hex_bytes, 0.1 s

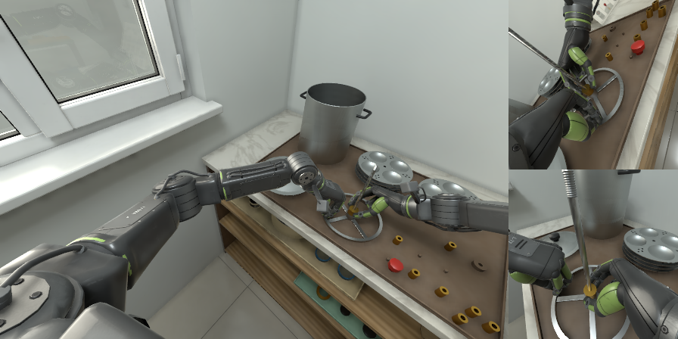R 308 533 393, -62 79 3, 11 5 99, 24, tips 15 29 124, 24 68 125, 6 68 126, -10 40 66, -22 39 59. L 220 549 392, 1 100 1, -98 1 -19, 0, tips 13 -45 122, 24 -46 122, 6 -52 125, -10 -43 56, -22 -42 51. Base. Camera 1438, 0 68 73, 100 0 0

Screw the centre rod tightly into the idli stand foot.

80180980175180F8DFF0E8198AF7A67F47A97E48007B37CD8007F37F3800800800800800800800800800FFF800800800800800800800800800800800800800800800800800800
